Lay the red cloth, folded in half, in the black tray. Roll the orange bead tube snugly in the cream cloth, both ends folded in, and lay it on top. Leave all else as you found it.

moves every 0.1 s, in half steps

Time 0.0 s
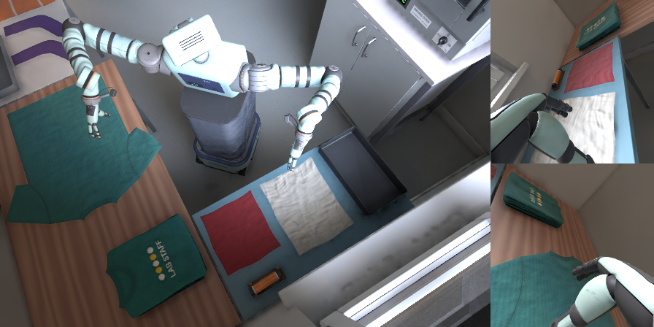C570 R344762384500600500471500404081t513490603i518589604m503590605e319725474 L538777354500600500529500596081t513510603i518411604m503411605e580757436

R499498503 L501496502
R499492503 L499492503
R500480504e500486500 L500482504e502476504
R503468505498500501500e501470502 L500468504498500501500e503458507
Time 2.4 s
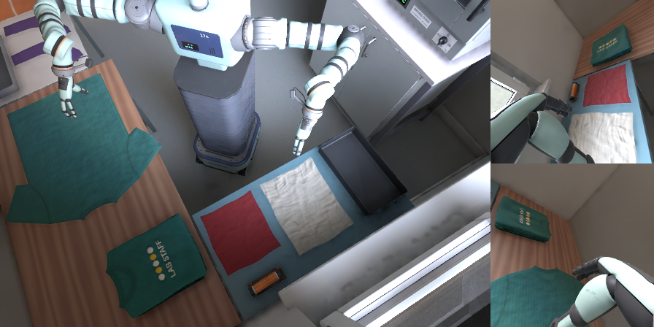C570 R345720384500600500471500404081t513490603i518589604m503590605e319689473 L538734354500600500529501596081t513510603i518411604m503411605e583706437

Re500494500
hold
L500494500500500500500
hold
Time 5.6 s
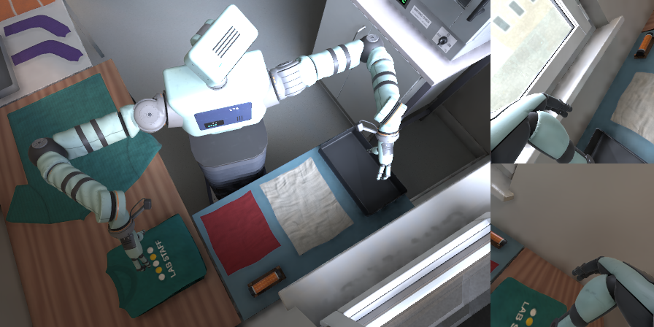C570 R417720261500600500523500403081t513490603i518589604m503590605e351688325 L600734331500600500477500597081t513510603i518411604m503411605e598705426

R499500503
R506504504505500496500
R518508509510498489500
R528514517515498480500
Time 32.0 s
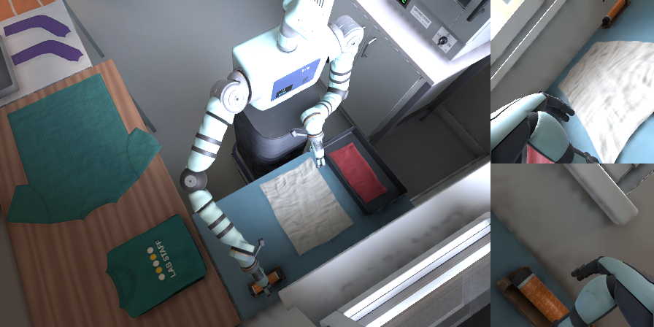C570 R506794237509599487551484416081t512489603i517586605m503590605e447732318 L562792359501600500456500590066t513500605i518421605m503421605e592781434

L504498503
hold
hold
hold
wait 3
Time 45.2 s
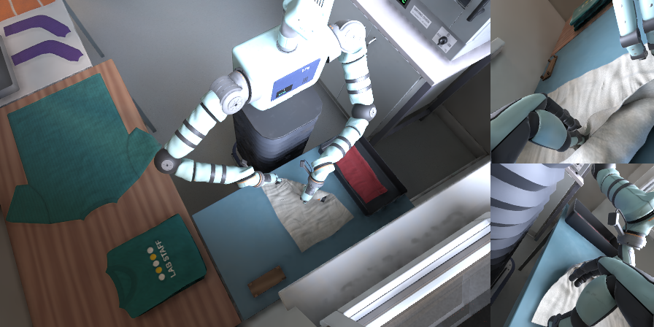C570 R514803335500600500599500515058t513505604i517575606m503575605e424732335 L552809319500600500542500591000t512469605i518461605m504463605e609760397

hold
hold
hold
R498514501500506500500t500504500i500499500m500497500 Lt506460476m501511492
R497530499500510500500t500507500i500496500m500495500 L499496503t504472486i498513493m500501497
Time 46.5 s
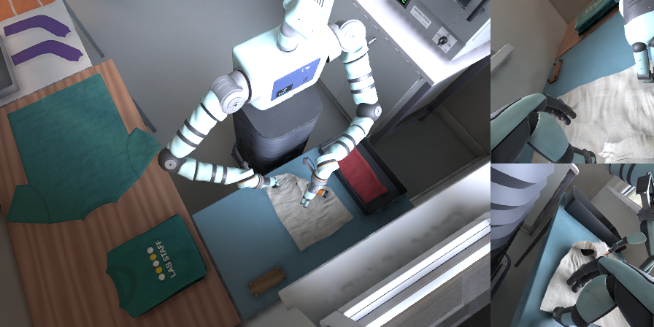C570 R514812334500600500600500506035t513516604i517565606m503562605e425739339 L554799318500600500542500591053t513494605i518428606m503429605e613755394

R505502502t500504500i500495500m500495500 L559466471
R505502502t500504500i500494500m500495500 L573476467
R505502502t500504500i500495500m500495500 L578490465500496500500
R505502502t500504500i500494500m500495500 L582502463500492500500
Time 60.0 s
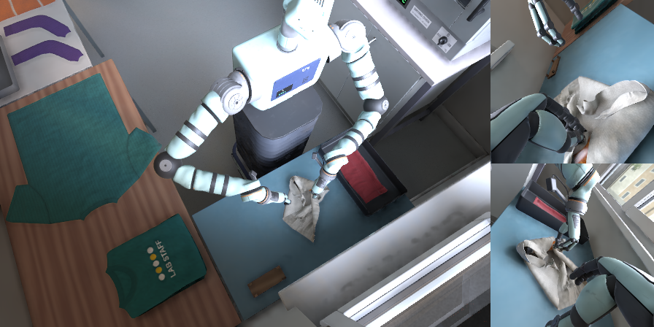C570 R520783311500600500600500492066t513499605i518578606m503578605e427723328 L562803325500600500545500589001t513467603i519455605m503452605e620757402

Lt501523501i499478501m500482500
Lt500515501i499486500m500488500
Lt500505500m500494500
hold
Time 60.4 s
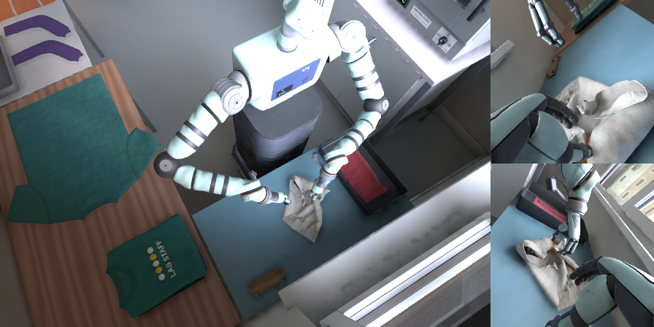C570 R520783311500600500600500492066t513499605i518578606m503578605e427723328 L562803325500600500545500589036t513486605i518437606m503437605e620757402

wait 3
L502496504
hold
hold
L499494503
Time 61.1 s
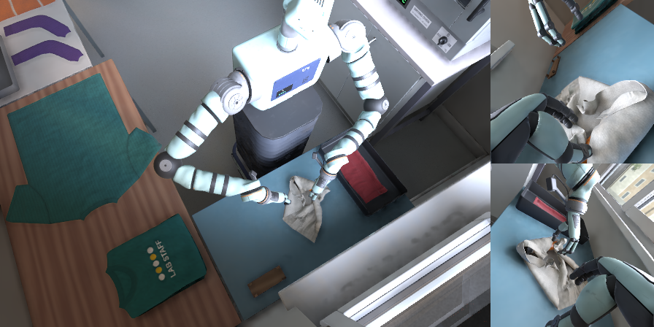C570 R520783311500600500600500492066t513499605i518578606m503578605e427723328 L562803325500600500545500589036t513485605i518436606m503436605e620757402

L499486503
L501476502
L501466502
L499460507
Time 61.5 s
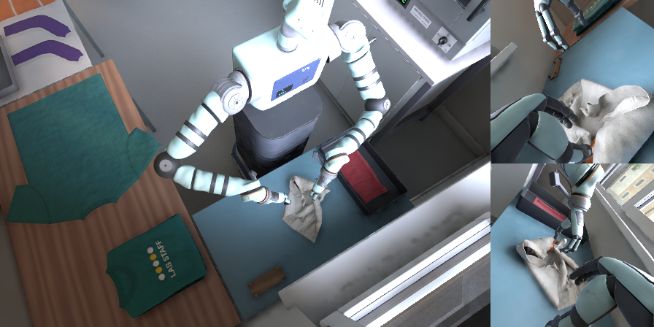C570 R520783311500600500600500492066t513499605i518578606m503578605e427723328 L562798325500600500545500589036t513485605i518436606m503436605e621755401

L500456513499494498500
L501456524500486500500
L498458537500480500500
L497464539500480500500
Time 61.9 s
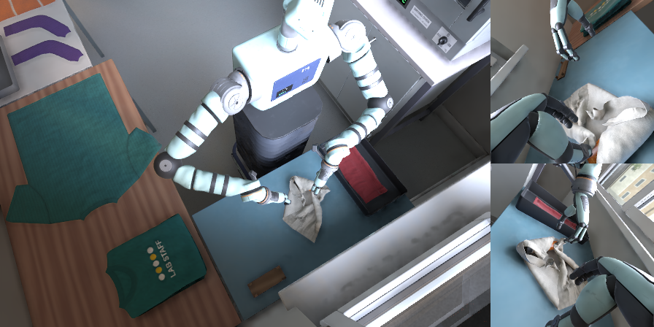C570 R520783311500600500600500492066t513499605i518578606m503578605e427723328 L561789330500600500537500593036t513485605i518436606m503436605e624754402

L499474529500486500500
L500484518500492500500
L502492508500496500500
hold
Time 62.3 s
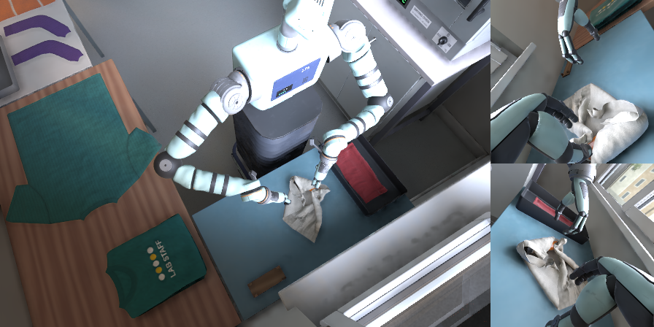C570 R520783311500600500600500492066t513499605i518578606m503578605e427723328 L561786334500600500530500595036t513485605i518436606m503436605e624755404

hold
hold
hold
L503498505 B500499499
L508498507500498500500 B500498497
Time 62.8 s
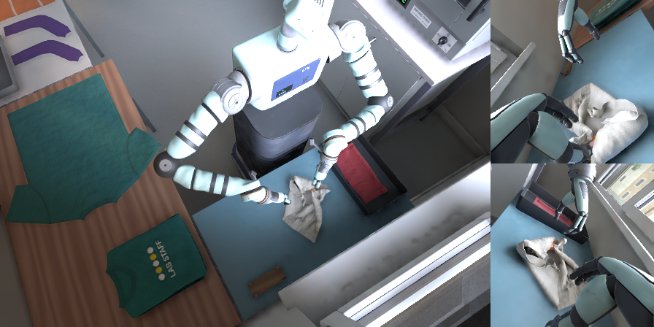C570 R519783311500600500600500491066t513499605i518578606m503578605e427723328 L561786334500600500530500596036t513485605i518436606m503436605e624755404

L511496510 B501496496
L514496511500498500500 B501495495
L517498512500498500500 B501493494
L521498516500496500500 B501492492
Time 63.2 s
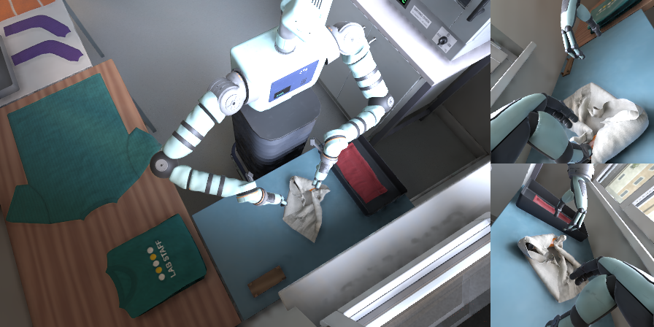C570 R515783309500600500599500490066t513499605i518578606m503578605e424723328 L562786334500600500529500596036t513485605i518436606m503436605e624755403

L523496520500496500500 B501491491
L527498520500496500500 B501490490
L531498523500496500500 B502489488
L534498524500494500500 B502488487
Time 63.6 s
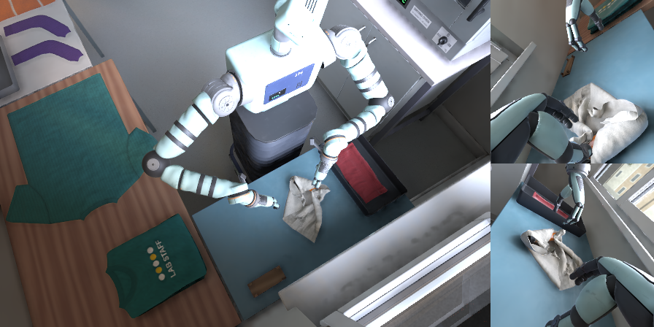C570 R508783307500600500599500486066t513499605i518578606m503578605e418723329 L561786334500600500529500596036t513485605i518436606m503436605e625755403

L536498525500494500500 B502487487
L539498526500494500500 B502487486
L541498529500494500500 B502486485
L542496531500494500500 B502485484
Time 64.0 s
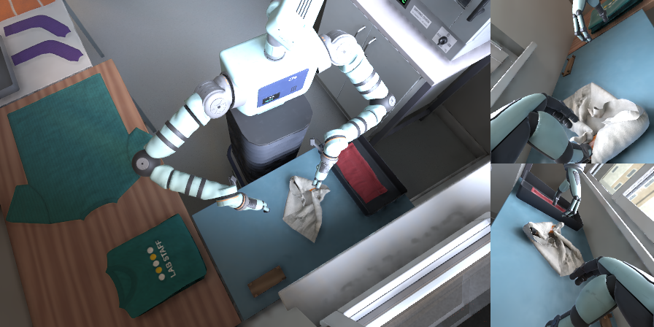C570 R498783304500600500598500482066t513499605i518578606m503578605e409723330 L562786334500600500529500596036t513485605i518436606m503436605e625753403

L542496531502494499500 B502484484
L543498530502494499500 B502484484
L544498532499494498500 B502484483
L545498534499494498500 B502484483
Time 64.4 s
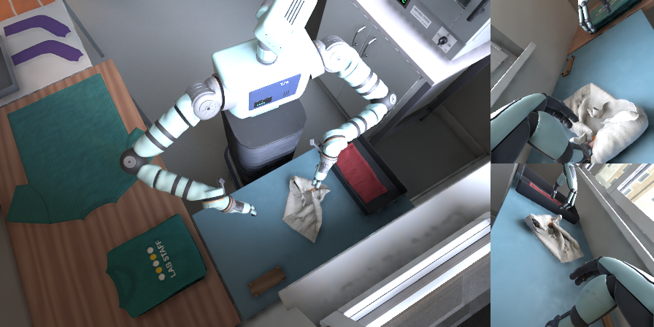C570 R486783301500600500597500477066t513499605i518578606m503578605e399723332 L561786334500600500530500596036t513485605i518436606m503436605e625751403

L547498533500492500500 B502484483
L546498531500492500500 B502484483
L546498531500494500500 B502483483
L544498532500494500500 B502483484
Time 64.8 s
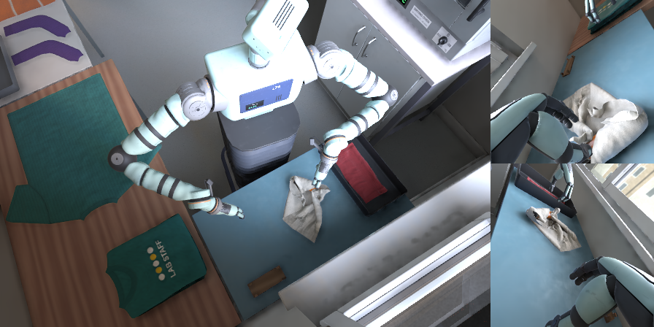C570 R474783299500600500596500472066t513499605i518578606m503578605e389723334 L561786334500600500529500596036t513485605i518436606m503436605e625746405

L541498529500494500500 B502484484
L541498529502494499500 B502485484
L541498529500494500500 B502486485
L540498527500494500500 B502487486
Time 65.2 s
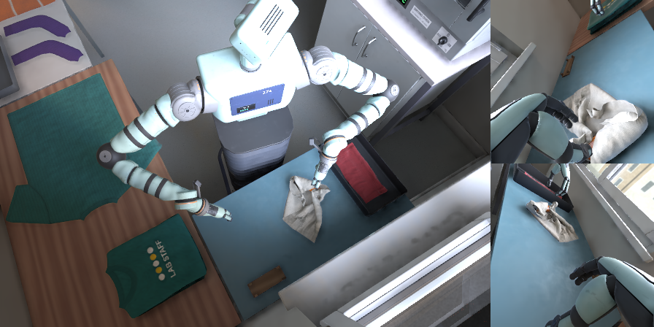C570 R463783297500600500595500467066t513499605i518578606m503578605e379723336 L561786334500600500529500596036t513485605i518436606m503436605e624740406

L539498526500494500500 B502487486
L535498523500494500500 B502488487
L530496521 B502489489
L527498520500496500500 B501490490
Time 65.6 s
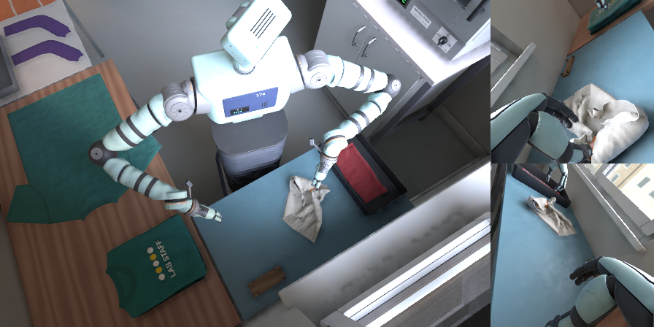C570 R455783296500600500593500464066t513499605i518578606m503578605e372723339 L561786334500600500530500595036t513485605i518436606m503436605e622733407

L525498519500496500500 B501490490
L522498518500496500500 B501492491
L519498513 B501493493
L517498512500498500500 B501495495
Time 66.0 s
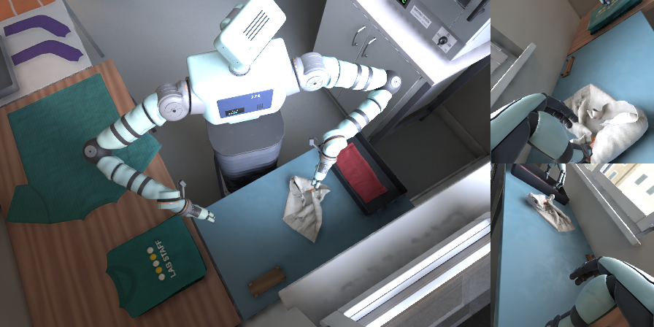C570 R449783296500600500592500461066t513499605i518578606m503578605e367723341 L561786334500600500530500595036t513485605i518436606m503436605e620727407

L513498509 B501496496
L508498507500498500500 B501497497
L504498505
hold
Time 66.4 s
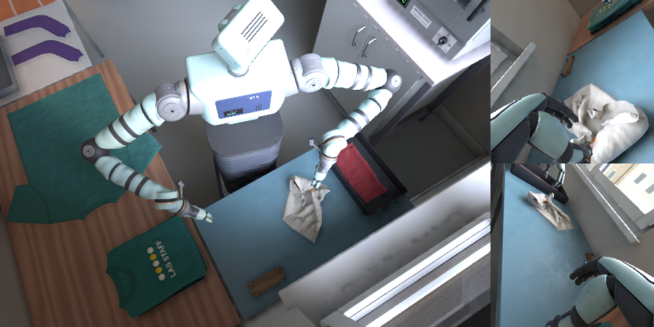C570 R447783296500600500592500461066t513499605i518578606m503578605e365723341 L561786334500600500529500596036t513485605i518436606m503436605e620726407

hold
hold
Lt513495500i500492500m500496501
Lt534477494i502471495m500483502
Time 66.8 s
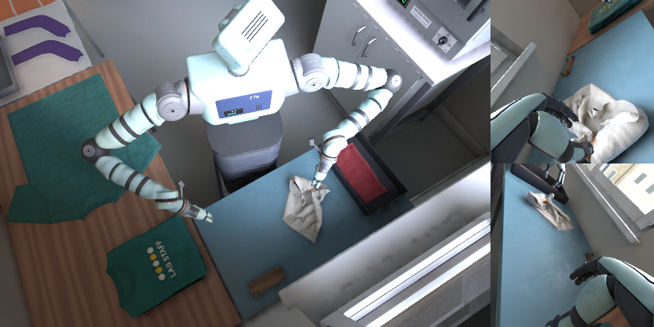C570 R447783296500600500592500461066t513499605i518578606m503578605e365723341 L561786334500600500529500596037t515484605i518434606m503435606e620726407

Lt543459481i504455485m500461498
Lt531446467i504457479m500450487
Lt505447462i503474484m500459483
Lt489464473
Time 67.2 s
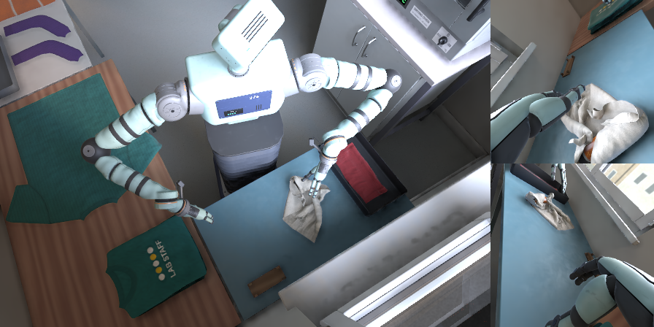C570 R447783296500600500592500461066t513499605i518578606m503578605e365723341 L561786334500600500529500596029t560424569i522384587m503381595e620726407

Li501494493m500490492
Lt492494498m500493494
R503498501i500498500m500497500 L501498502t496498500i500497496m500494495
R513498500t500506500i500496500m500495500 L507506505497498504500
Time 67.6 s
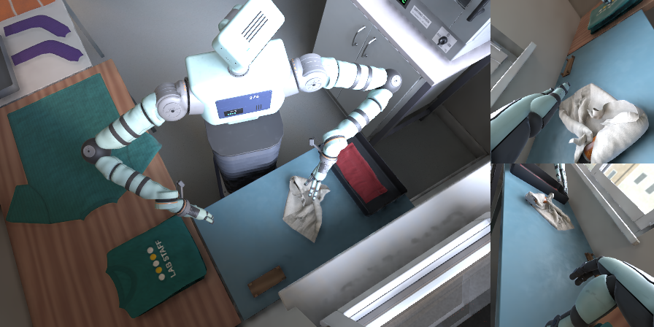C570 R448783296500600500592500461065t513500605i518577606m503577605e365723341 L561786334499600500529501596025t548413563i523380581m503371586e620725407

R530500499500502500500t500507500m500495500 L513516509494494510500t498499500
R558502496t500502500i500496500m500496500 L525532515488490517500
R581500492500504500500t500502500i500496500 L536544520484486521500
R593502491t500502500 L544552521483484524500t500500499
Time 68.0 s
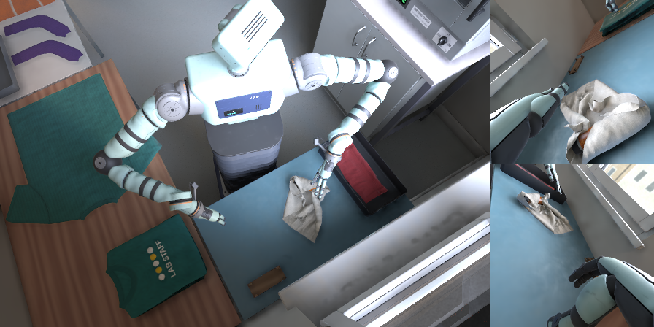C570 R459784294500600500591500459056t513504605i518573606m503573605e372731334 L566793336489599491522511597025t547413563i522380581m503372587e618726417

R598502491498504501500t500502500 L546556518484486521500t501500500
R598502491498506501500 L546556507489490514500t500500499
R598504491499504498500t500501500i500498500m500498500 L537554498495494509500
R598504491499504498500t500512499i500491499m500494499 L515546499
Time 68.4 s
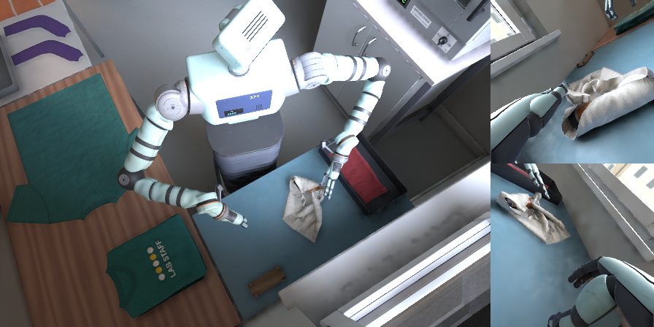C570 R484786292500600500590501456052t513506605i517570606m503571605e390741323 L576807337477596482512521597024t546413562i522380581m503372587e615731424

R596502492499504498500t500501500i500501500m500499500 L490536507500498500500
R596502492499504498500i500503500m500502500 L465522519t500500501
R597504493499504498500 L449514527497500499500
R596502492497506499500 L445516524
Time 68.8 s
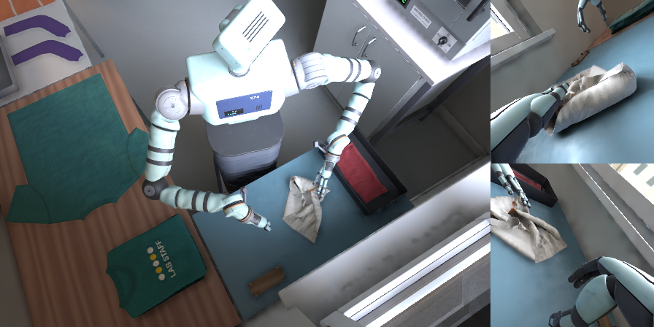C570 R506787289500600500588501453051t513508605i518571605m503571605e410746315 L568813341477596481511522597024t547413563i522380581m503372587e610740429

R596504492t500499499 L451522519498500501500
R593508491500504500500 L460526508496500502500
R589512491499504498500 L469526495496500502500t501500500
R582520491499504498500 L475520481494500501500m501500499
